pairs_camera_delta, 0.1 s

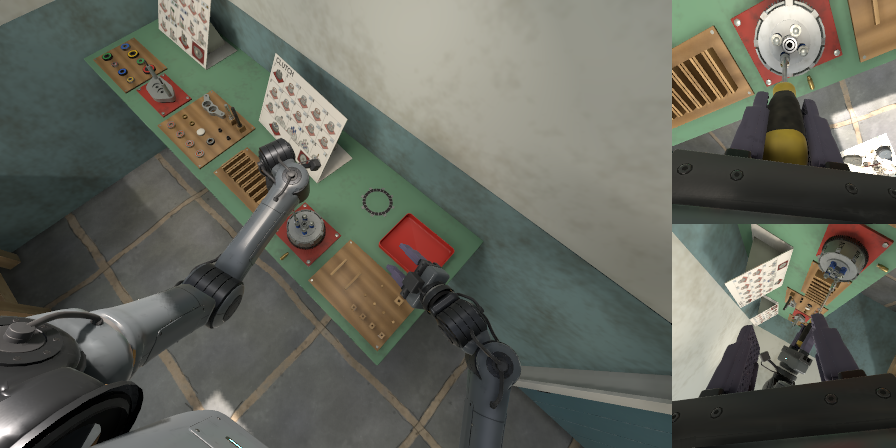R 153 84 729, -38 -48 79, -44 84 30, 52. L -137 -74 892, -1 39 92, 18 91 -38, 31. Base. Head 31 67. Camera 1837, 0 -39 -92

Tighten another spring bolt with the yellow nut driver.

R: position x=+0 y=+0 z=+0 rotation rx=+0.1 ry=+0.0 rz=+0.0 | L: position x=+1 y=+0 z=-1 rotation rx=+0.1 ry=-10.9 rz=-25.4 grip=-31 | base forward=+0 left=+0 turn_left=+0.0 | head pan=-0.1 tilt=+0.0
